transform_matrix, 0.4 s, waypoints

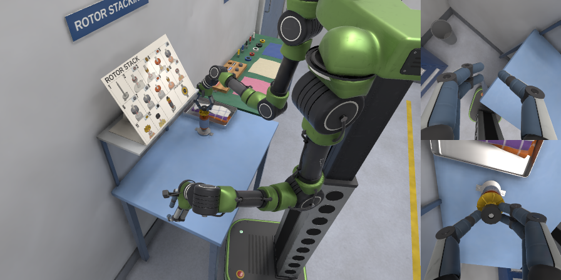R 440 -474 189, 0 2 -100, -100 4 0, 28, tips 0 -24 146, 12 21 146, -12 21 147. L 464 262 302, 47 0 -88, 23 -97 12, 24, tips 0 21 146, 12 -20 147, -12 -20 146. Base. Camera 303 767 1153, 6 -71 -70, -99 -10 2
right matrix: -0.044 -0.999 0.000 0.440 -0.999 0.044 0.015 -0.474 -0.015 0.000 -1.000 0.189; gripper: 0.028; thumb: 0.000 -0.024 0.146; index: 0.012 0.021 0.146; middle: -0.012 0.021 0.147
left matrix: 0.853 0.231 0.468 0.464 0.260 -0.966 0.003 0.262 0.453 0.119 -0.884 0.302; gripper: 0.024; thumb: 0.000 0.021 0.146; index: 0.012 -0.020 0.147; middle: -0.012 -0.020 0.146
base: 0.000 0.000 0.000

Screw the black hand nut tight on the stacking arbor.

right matrix: -0.084 -0.996 0.003 0.440 -0.996 0.084 0.014 -0.473 -0.014 -0.001 -1.000 0.189; gripper: 0.030; thumb: 0.000 -0.025 0.146; index: 0.012 0.023 0.146; middle: -0.012 0.023 0.147
left matrix: 0.852 0.231 0.469 0.464 0.260 -0.966 0.003 0.262 0.454 0.119 -0.883 0.302; middle: -0.012 -0.019 0.146
